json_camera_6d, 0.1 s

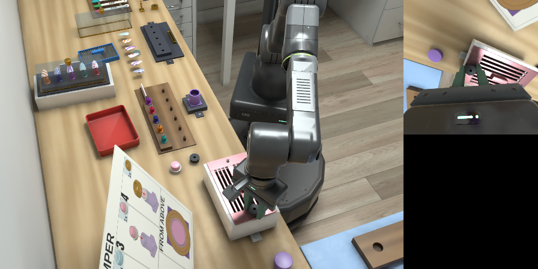R 119 167 992, -1 67 74, -73 -51 45, 26. Camera 932, 1 -67 -74
{"arm": {"position": [0.119, 0.167, 0.992], "rotation": [-0.684, 0.538, -0.492, -0.729, -0.513, 0.453], "gripper": 0.026}}

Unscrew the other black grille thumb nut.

{"arm": {"position": [0.119, 0.167, 0.992], "rotation": [-0.382, 0.685, -0.621, -0.924, -0.289, 0.249], "gripper": 0.036}}
